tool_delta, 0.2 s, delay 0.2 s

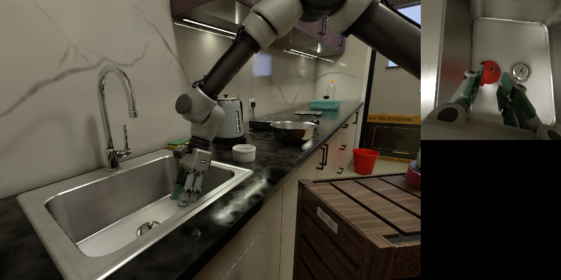R -93 304 537, -33 91 -25, -58 2 82, 36. Camera 452, -1 25 97, 100 5 0

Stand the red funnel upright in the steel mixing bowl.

R499498511498501501500
